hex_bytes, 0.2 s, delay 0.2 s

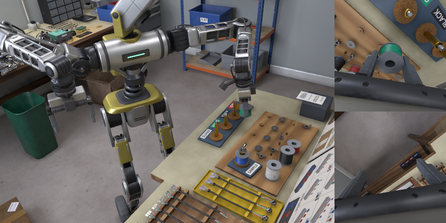R -347 577 805, 0 100 0, 92 0 40, 110. L 287 743 1074, 14 99 -3, 16 1 99, 50. Base. Camera 868, -4 56 83, 100 7 0

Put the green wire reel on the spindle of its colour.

80080080080080080000094884B7E4800800800A23800800800
